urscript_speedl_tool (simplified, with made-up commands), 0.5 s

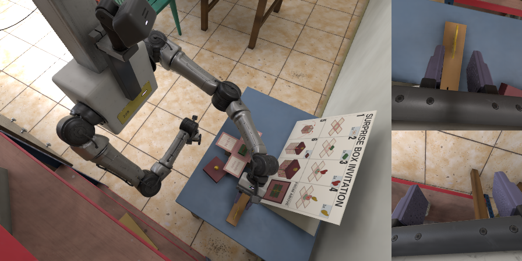R -70 1087 485, -3 100 2, 99 3 -10, 94. L 148 838 117, -37 71 -60, -85 0 53, 34. Base. Camera 1687, -3 89 45, 100 4 0

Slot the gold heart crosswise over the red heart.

right: speedl(in_tool([0.000, 0.000, 0.000, 0.00, 0.00, 0.00]), a=5)
right: rq_move(0)
left: speedl(in_tool([-0.009, -0.003, 0.020, -0.01, 0.01, 0.00]), a=5)
left: rq_move(214)
set_base([0.000, 0.000, 0.000])
